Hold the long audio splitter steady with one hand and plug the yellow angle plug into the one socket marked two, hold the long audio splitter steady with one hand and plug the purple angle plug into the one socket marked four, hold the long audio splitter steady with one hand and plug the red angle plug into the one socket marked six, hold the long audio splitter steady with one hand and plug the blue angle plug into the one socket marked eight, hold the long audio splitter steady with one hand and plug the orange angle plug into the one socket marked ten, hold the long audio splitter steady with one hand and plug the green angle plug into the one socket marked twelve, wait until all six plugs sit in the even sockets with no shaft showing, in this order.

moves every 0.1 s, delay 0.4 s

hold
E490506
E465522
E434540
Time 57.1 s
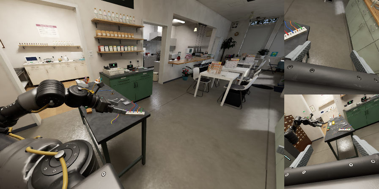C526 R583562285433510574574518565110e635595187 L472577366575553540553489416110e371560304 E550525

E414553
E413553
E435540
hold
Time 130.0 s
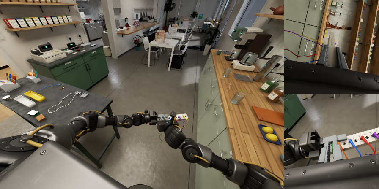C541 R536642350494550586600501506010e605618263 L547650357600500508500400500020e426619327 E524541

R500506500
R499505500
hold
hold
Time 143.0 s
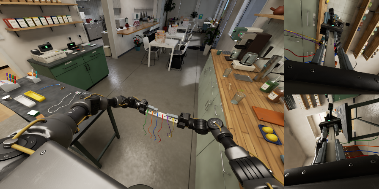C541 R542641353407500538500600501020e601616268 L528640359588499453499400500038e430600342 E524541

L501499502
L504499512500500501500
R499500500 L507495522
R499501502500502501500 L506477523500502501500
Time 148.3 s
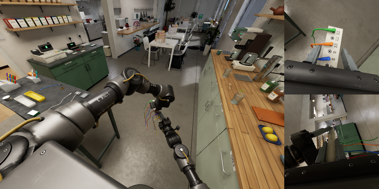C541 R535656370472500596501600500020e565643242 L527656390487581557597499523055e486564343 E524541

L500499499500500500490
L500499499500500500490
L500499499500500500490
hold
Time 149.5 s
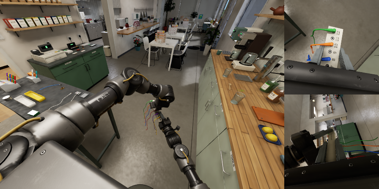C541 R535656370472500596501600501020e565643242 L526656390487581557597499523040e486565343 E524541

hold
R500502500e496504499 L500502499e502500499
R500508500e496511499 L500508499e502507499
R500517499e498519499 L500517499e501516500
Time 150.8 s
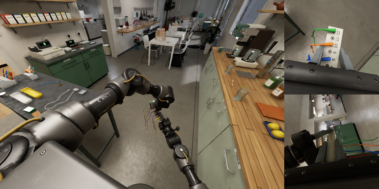C541 R535657370472500596501600501020e564643242 L526658390487581557597499523040e487565343 E524541

L500500499
hold
hold
hold
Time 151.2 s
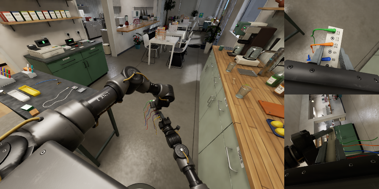C541 R535655370473500596501600500020e565643241 L526656390487581557597499523040e487563343 E524541

R500499500500500500518
hold
hold
hold
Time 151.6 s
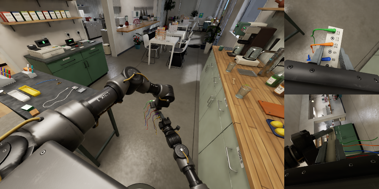C541 R535655370473500596501600500020e565643242 L526656390487581557597499523040e487563343 E524541

hold
hold
hold
hold
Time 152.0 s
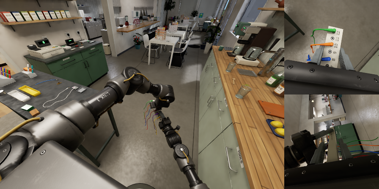C541 R535655370473500596501600500038e565643242 L526656390487581557597499523040e487564343 E524541

R500501499 L500498500
hold
hold
L500498499
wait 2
R514499499
R528499496 L497497501
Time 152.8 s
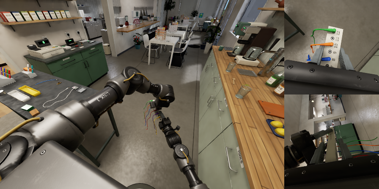C541 R535655370473500596501600500038e565643242 L526656390487581557597499523040e487563343 E524541

R537496484500499500500 L483483510500501500500
R535492472 L468467519501503501500
R530489466 L459457525500510500500
R524489466500500500500 L458455527500517500500
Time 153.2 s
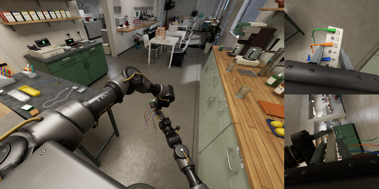C541 R536655370473500596501600500038e566643241 L527656390487581557597499523040e487563343 E524541

R518492473 L458456527500521500500
R513495481 L458459526499521500500e422471508
R508497490 L455462525499520500500e418477501
L451466523500518500500
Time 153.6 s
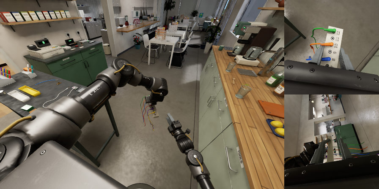C541 R550653361472500596501600500038e576646231 L516645396490581558599500517040e473554349 E524541

L447469522500517500500
L446472521500517499500e428496485
L444476520500517500500e432504482
L441480517500516500500e439504479
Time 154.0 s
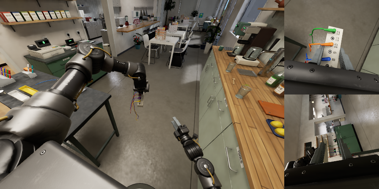C541 R556651352472501596501600500038e582647222 L499629407507581558599500488040e443541353 E524541

L439485514500516500500e447504478
L439489512500516500500e453509478
L438493510500516500500
L437495508500515500500
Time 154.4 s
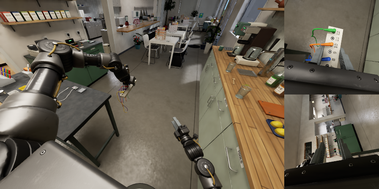C541 R556651352472500596501600500038e582647222 L474617417522581554592500462040e408539345 E524541

L435497505500514500500
L436497503500513501500
L436498500500512501500
L436498497500511501500
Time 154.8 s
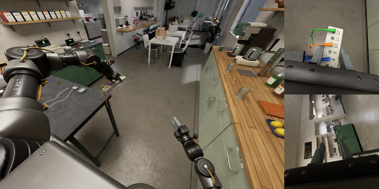C541 R556651352472500596501600500038e582647223 L452613421533581549583499444040e394542339 E524541

L435499496500511501500
L436499495500511500500e505507505
L441500495500510500500
L452504496500508501500
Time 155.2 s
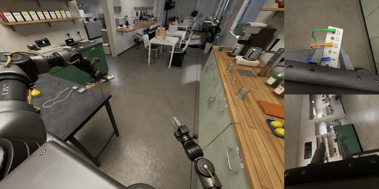C541 R556651352472500596501600500038e582647222 L426613423542581542571500429040e385544332 E524541

L473522498e517518513
L494543498
L504558497
L504559497500500500500
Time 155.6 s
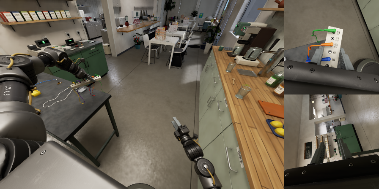C541 R557650352472500596501600500038e582647222 L397613421549580534558499419040e387547335 E524541

L504555497
L505550497
L507542496
L508534495
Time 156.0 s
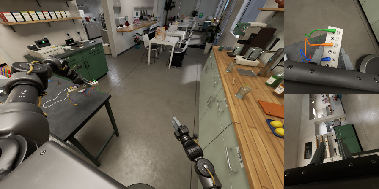C541 R556651352472500596501600500038e582647222 L393627420549581533556500417040e389556336 E524541

L509528495
L509525494
L508520495
L505515496
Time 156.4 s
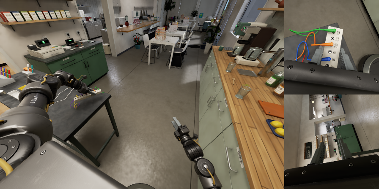C541 R556651352472501596501600500038e582647222 L395648419549580533555500417040e391569337 E524541

L503512497
L501509499
L500506499
hold
